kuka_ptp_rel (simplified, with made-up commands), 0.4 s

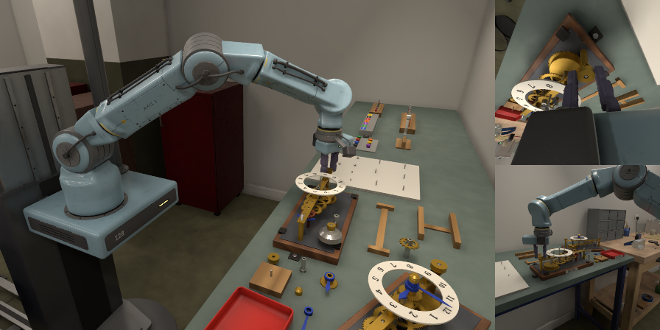R joints -12 53 29 66 -48 78 -128, 639 281 93, 1 -1 -100, 55 84 0, 23. Torso joints 532. Base. Camera 781 -530 461, -39 83 -41, 91 42 0

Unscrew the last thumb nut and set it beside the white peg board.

PTP_REL {A1 0.31, A2 0.18, A3 0.61, A4 -0.14, A5 -0.67, A6 0.33, A7 -4.51}
GRIP(0.5)
